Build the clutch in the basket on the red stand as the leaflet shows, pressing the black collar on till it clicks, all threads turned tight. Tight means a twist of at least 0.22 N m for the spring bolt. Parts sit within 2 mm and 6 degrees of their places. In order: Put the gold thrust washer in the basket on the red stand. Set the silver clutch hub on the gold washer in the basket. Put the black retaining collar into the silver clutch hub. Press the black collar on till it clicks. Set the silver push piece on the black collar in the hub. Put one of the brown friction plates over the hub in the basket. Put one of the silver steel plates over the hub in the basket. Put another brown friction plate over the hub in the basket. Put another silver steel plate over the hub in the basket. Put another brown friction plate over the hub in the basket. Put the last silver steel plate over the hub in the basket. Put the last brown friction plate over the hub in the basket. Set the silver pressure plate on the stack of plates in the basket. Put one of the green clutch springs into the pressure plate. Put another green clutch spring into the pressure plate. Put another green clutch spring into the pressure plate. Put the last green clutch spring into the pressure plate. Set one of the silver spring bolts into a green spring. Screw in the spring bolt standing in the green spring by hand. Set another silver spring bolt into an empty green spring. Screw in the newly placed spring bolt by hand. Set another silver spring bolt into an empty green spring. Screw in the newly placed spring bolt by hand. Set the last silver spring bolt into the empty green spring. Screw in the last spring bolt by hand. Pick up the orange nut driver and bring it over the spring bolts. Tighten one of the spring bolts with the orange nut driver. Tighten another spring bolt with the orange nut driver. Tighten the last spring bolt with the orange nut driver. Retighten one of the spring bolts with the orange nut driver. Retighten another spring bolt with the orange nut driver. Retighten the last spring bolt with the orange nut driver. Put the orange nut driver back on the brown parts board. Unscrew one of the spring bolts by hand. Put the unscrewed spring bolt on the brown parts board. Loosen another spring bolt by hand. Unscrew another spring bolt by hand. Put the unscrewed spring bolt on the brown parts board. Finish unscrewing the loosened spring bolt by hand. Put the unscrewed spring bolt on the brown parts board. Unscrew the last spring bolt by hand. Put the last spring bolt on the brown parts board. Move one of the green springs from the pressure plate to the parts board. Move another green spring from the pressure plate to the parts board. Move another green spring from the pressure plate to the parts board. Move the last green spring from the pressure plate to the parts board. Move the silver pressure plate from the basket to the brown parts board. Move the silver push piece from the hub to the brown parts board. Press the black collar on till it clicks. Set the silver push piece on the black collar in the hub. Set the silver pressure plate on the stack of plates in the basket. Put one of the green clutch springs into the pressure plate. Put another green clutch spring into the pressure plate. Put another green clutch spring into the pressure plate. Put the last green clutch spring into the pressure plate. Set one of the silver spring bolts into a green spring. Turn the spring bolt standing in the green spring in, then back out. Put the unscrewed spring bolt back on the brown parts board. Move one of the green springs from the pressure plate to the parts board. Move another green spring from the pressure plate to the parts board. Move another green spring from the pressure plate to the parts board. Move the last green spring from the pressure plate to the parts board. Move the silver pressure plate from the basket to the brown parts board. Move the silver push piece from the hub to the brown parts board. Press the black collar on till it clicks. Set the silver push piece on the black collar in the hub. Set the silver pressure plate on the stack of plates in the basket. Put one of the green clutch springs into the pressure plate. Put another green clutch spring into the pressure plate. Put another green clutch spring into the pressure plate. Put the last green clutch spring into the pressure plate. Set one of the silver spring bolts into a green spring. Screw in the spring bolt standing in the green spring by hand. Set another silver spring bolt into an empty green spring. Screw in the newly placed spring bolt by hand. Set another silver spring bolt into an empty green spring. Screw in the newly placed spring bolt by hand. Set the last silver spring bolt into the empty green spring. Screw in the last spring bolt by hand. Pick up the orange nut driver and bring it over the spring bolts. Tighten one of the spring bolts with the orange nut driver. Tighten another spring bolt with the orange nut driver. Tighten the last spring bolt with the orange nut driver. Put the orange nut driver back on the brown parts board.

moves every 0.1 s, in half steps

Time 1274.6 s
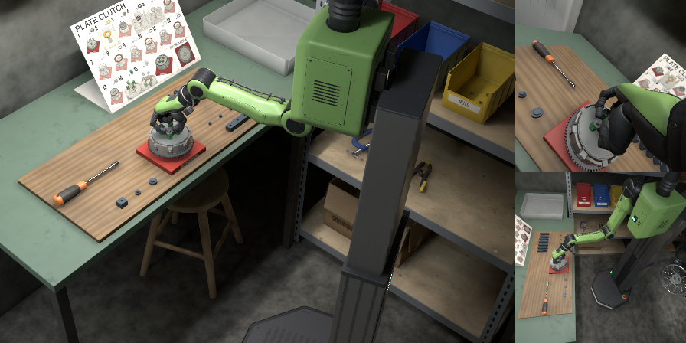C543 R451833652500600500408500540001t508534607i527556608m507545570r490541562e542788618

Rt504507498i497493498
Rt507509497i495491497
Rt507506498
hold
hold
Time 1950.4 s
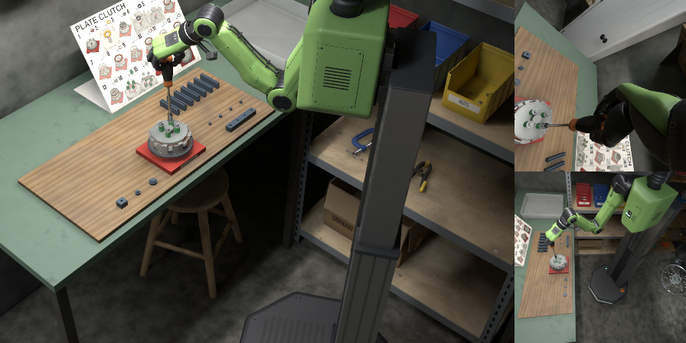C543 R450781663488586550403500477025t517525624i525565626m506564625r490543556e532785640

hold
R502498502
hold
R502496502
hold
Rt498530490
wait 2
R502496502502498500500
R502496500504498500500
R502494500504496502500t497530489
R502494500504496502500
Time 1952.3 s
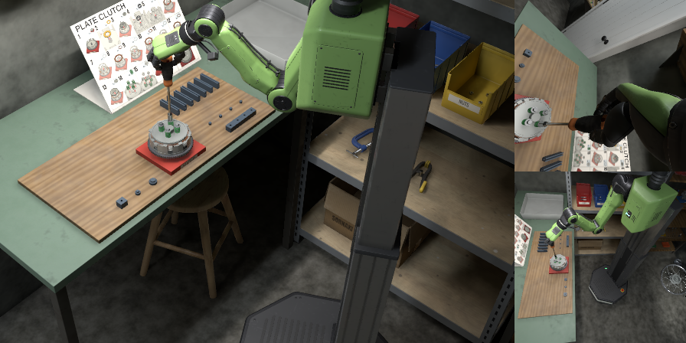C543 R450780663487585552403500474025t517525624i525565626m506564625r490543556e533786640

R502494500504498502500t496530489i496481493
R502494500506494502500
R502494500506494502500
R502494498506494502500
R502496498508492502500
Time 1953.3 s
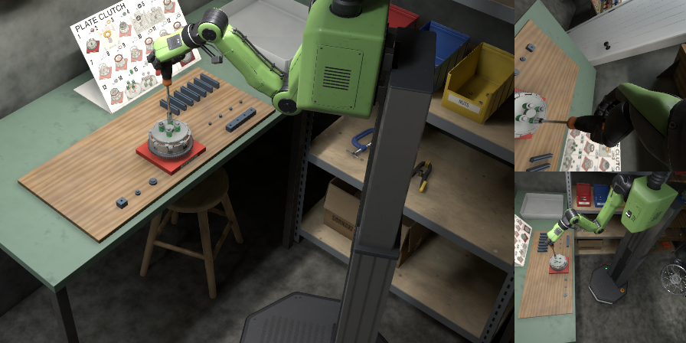C543 R450780663479579558406500466025t515525624i524565626m506564626r490543556e536787639

hold
hold
R502496500502498500500
hold
hold
R502496500504496500500
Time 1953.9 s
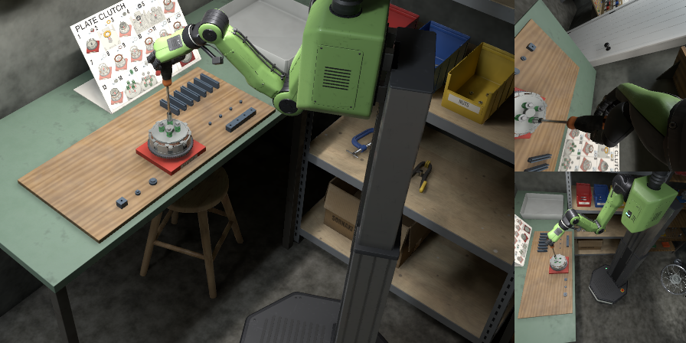C543 R450780663478578558406500465025t515525624i524565625m506564626r490543556e537787639

R502496500506494502500
R504496500510492503500
R504496500510492503500
R504496500510492503500
R502498500510492503500
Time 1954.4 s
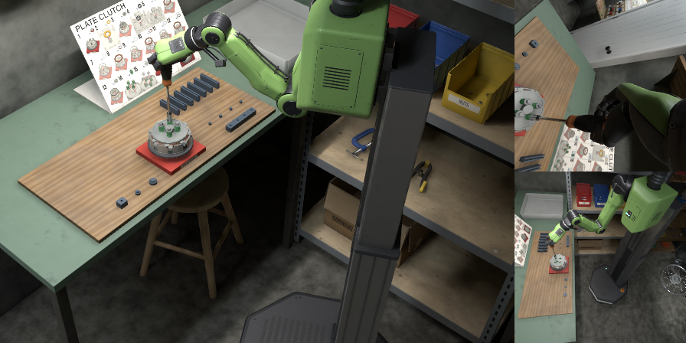C543 R450780663473574562408500460025t515525624i524565625m506564626r490543556e539788638

R502498500510492503500
R502498500510492505500
R502498500512492505500
R504498500512492503500t495529489
R504496500510492503500
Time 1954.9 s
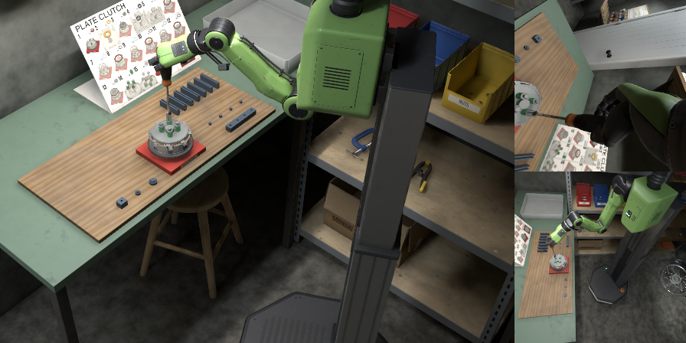C543 R450780662466568566411500454025t515525624i524565625m506564626r490543556e543789637

R502498500510494505500
R502498500510494505500
R504496500510494503500
Rm500486493
hold
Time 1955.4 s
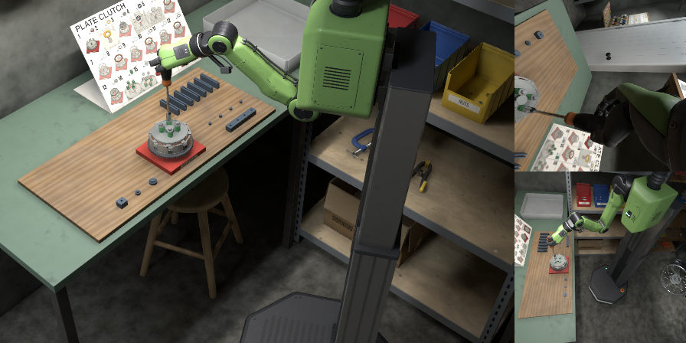C543 R449780662462563568413500451025t515525624i524565625m507565626r490543556e546790636

hold
R502496500
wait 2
R502496498504498502500
R502496498506496504500
R502498498508494504500
R502498500510494503500
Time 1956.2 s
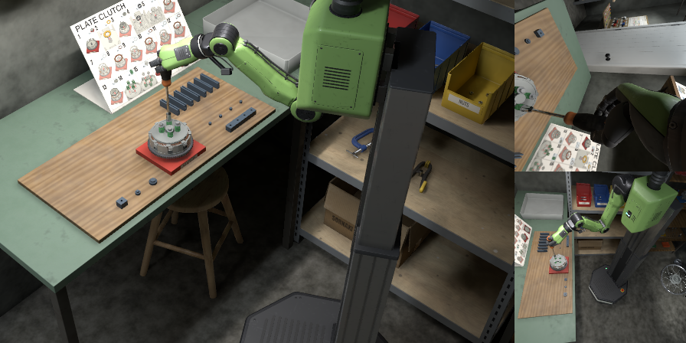C543 R449781662459560569414499449025t515525624i524565625m507565626r490543556e548790636

R502498500510494503500
R504498500510494503500
R504498498510494505500
R502498498508494506500
R502498500508496504500
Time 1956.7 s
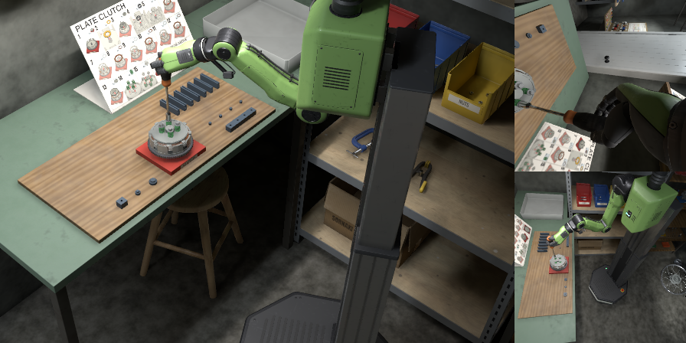C543 R449781662454554571416499446025t515525624i524565625m507565626r490543556e552790635

R502498500508496504500
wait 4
Ri497482494m499485491
hold
hold
R502498500
R502500500
R502502500
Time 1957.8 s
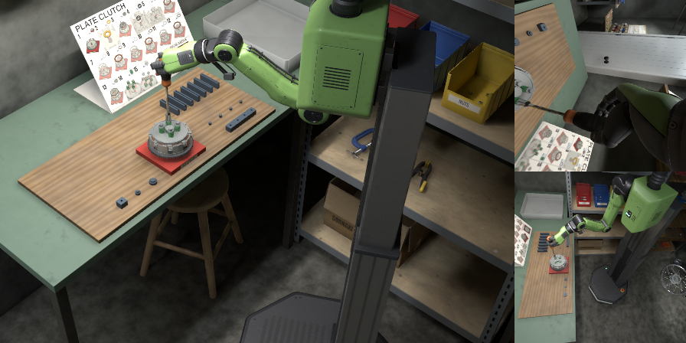C543 R449781662452551571417499445025t515524624i524565625m507565626r490543556e553791635

R504502500
R504504500
R502506500
hold
hold
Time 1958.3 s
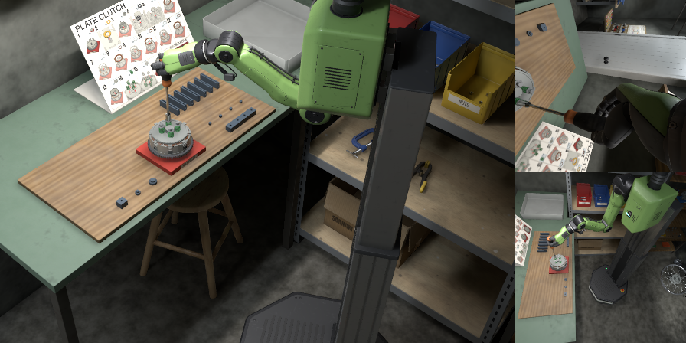C543 R450781662452551571417499445025t514524624i524565625m507565626r490543556e554791635

R500504502500500496500
R500504502496502494500
R500504502492504492500t498530490
R500502502489506491500
R498502502489506491500
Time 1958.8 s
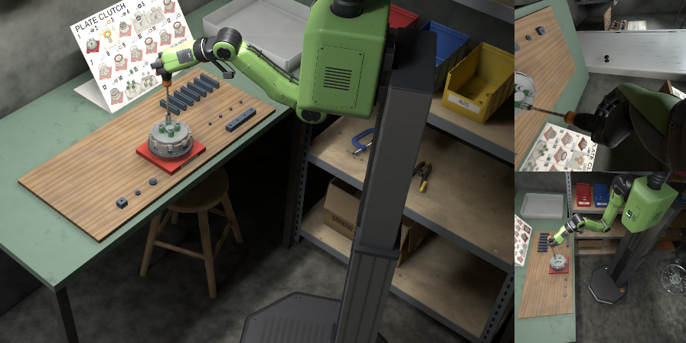C543 R450781662457557570415499448025t514524624i524565625m507564625r490543556e551790635

R498504502489506491500
R498504502489506491500
R500504502489506491500
R500504502490508493500
R500504502490508493500
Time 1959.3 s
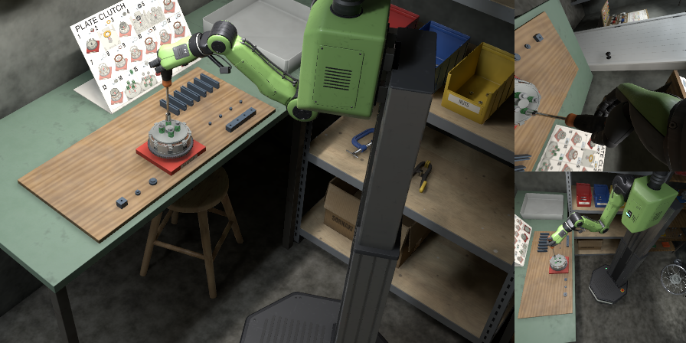C543 R450781662464566566412499453025t513524624i524564625m507563624r490543556e545789636

R500504504489508491500t500531489i498484495m499487494
R498500504490508493500
R498502502490508493500
R498502502490508493500
R500502502490508495500t502531489
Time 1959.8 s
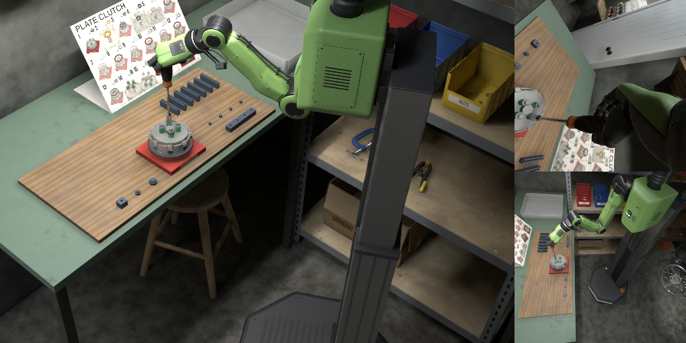C543 R450782662473574561408500460025t512524624i524564625m507563624r490543556e540788637

R500502502492506494500
R500502502496504496500
hold
hold
hold
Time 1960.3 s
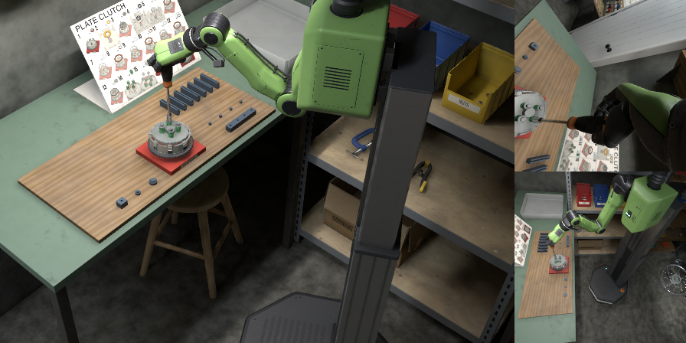C543 R450782662476577559407500463025t512524624i524564625m507563624r490543556e539788638

Rt503532489
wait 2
R500502500498502498500
R502500500496504498500
R500500500496504496500t504532489
R500500500496504496500
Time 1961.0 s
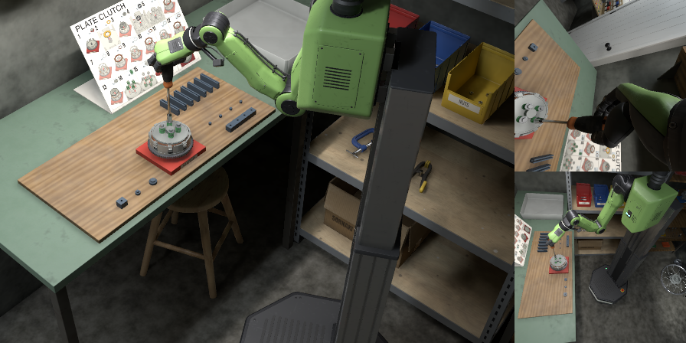C543 R450782662479579558406500465025t513524624i524564625m507563624r490543556e538787638

R500500500494504496500
R500500500494506498500
R500500502494506498500
hold
R500500500498502498500
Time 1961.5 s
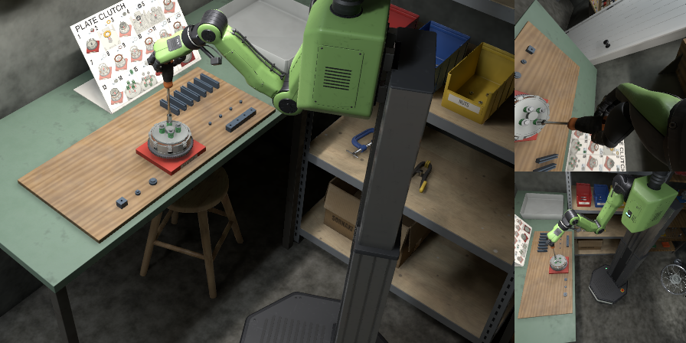C543 R450782662482581555405499469025t513524624i524564625m507563624r490543556e536787639

Rt505532489i497483494m499488495
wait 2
Rt505529491i498485495m500490497
Rt504523493i498488496m500493497
hold
Rm500493497
hold
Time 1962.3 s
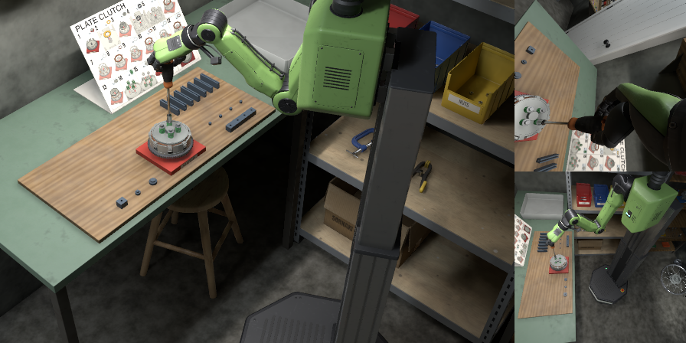C543 R450782662482582555405500469025t514523624i523564625m507564624r490543556e536787639

hold
R500502498
R498504498
hold
Rt505526492i498486495m499491497
Rt505529491i498484495m499490497
Rt506532489i498483494m499489496
hold
R500502498498502498500
hold
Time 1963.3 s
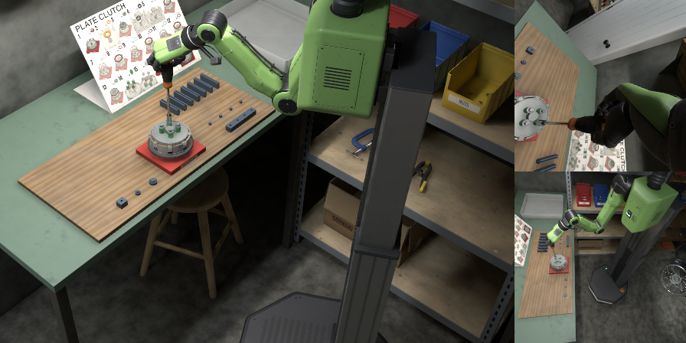C543 R450782662482582554405499469025t514524624i523564625m507563624r490543556e536787639

R500504500498502498500
R500504500498502498500
R500504500496504498500
R500506500
R498506500498502498500
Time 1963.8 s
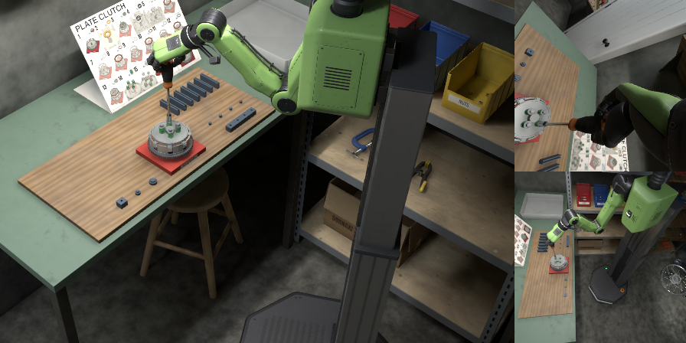C543 R450782662483583553404499471025t513524624i523564625m507563624r490543556e535787639

R500506500498502496500
R500506500496504496500
hold
R498508502
R498508500498502498500
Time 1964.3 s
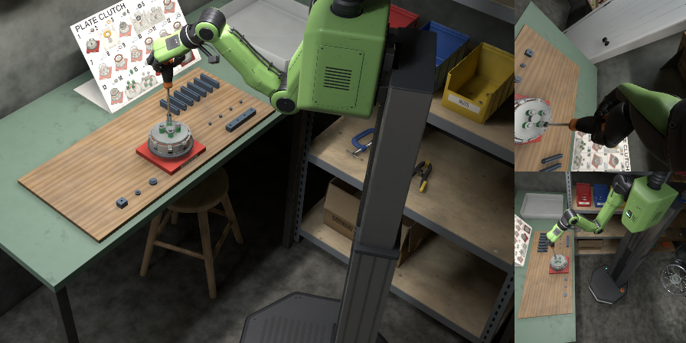C543 R450782662485584552404500473025t513524624i523564625m507563624r490543556e535786639

R500508500496504498500
R500508500t508532489i498482494m499489497
hold
hold
hold
hold
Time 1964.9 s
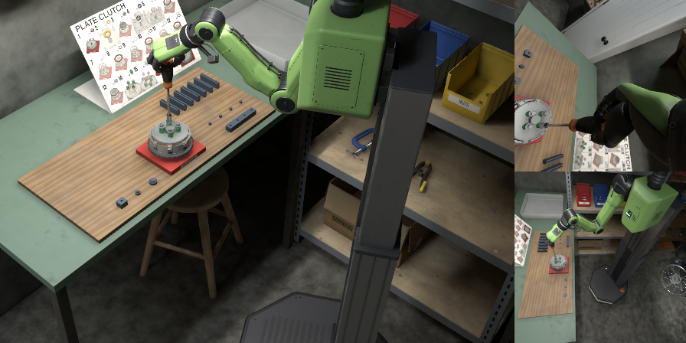C543 R450782662486585551403499474024t513524624i524564626m506563624r490543556e534786640

hold
R500508500496502496500
R500508500494506496500
R498508502492508496500
R500506502492508496500
R500506502492508496500t509532488i496482493
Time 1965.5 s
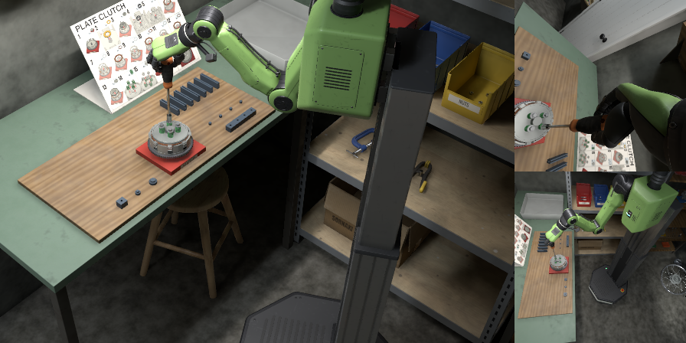C543 R450782662489587548402499479024t513524624i524564626m506563624r490543556e533786640

R498506502492510496500
R498504502492510496500
R500504502492510496500
R500504500492510498500
R500504500492508498500
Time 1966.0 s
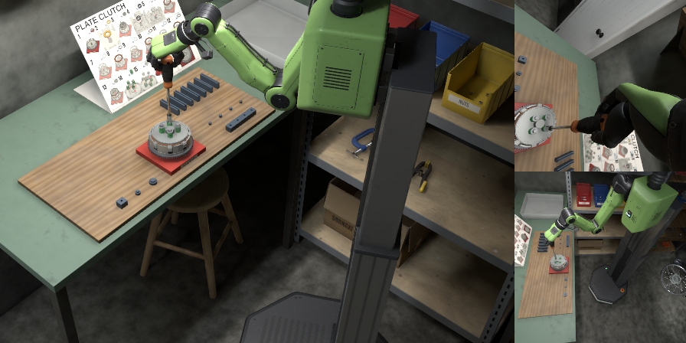C543 R450782662493590543401500486024t513524624i522564626m506563625r490543556e531785641

hold
hold
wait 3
R500500500500500500500
hold
hold
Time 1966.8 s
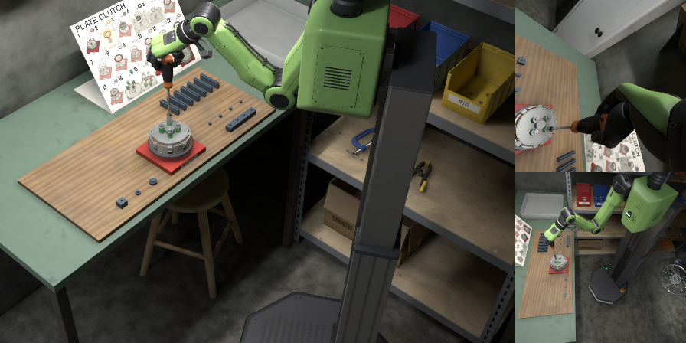C543 R450782662494590542401500487024t513524624i522564626m506563625r490543556e531785641

hold
R500500500500500500500
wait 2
Rt510532489m500490496
Rt507523494i499487496m500493498
Rt502507499i500496499m500498499
Rt500499500i500501500m500501500
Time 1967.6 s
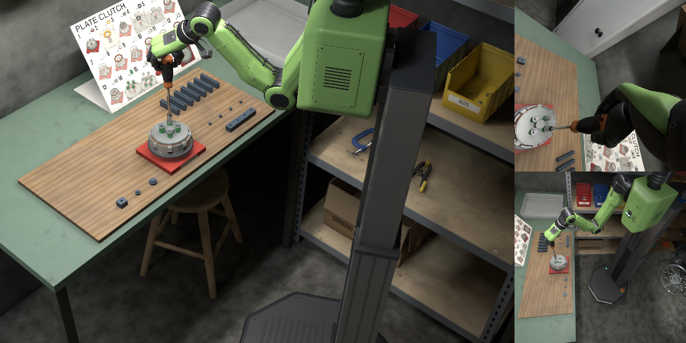C543 R450782663494590543401500487025t514523624i523565626m506563625r490543556e531785641

Rt500498500i499503500m500502500
Rt500498499i499504500m500503500
Rt500497499i500505500m500505500
Rt501490500i501512500m500513501r500498504
Ri501512500m500513501r500499505
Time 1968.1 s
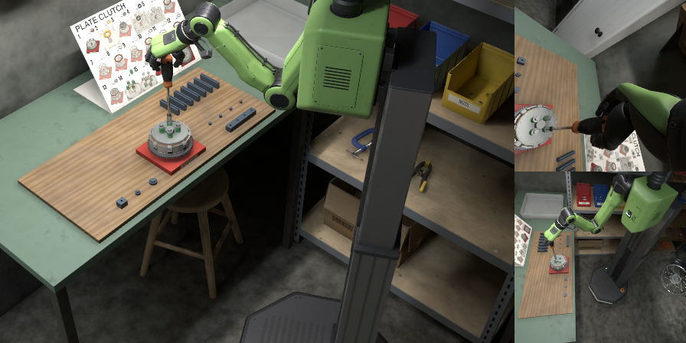C543 R450782662494590542401500487038t513518624i522572626m506571625r490543557e531785641

Rt501494500m500510500r500499505
Rr500499505
Ri501501500r500499504
Rt501501501r500499504
hold
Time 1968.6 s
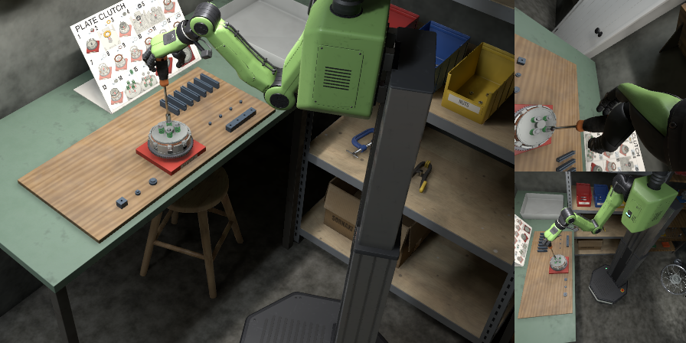C543 R450782662494590542401500487053t515512624i524581626m507581625r490541565e531785641

R500502500496506498500
R500504502490512499500
R498502504486518499500
R498500504482524499500
R498500504480528499500
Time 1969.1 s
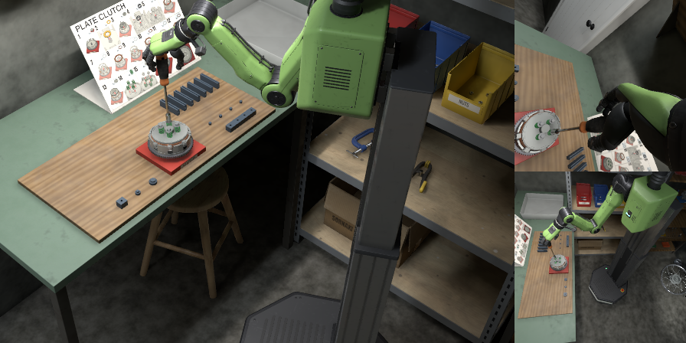C543 R450783663500595532400500502052t515513625i524581626m507581625r490541566e529783643

R498498506480530501500
R498498506480532503500
R500498506480532503500
R500500504480532505500
R500498504480532505500
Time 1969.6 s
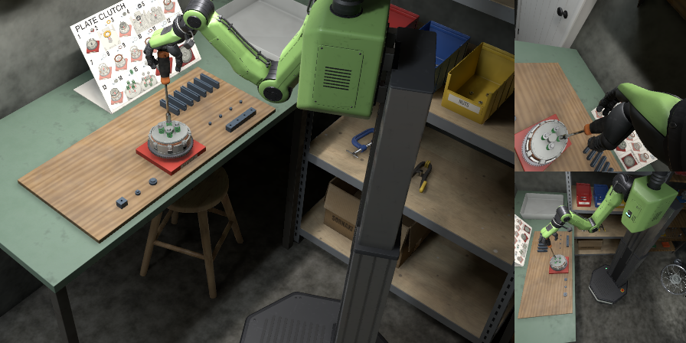C543 R450783663504599514404500529052t515513625i524581626m507581625r490541566e526782646

R500500504480532507500
R500498504482532507500
R502500504482532509500
R502500504483532511500
R502502504483532511500
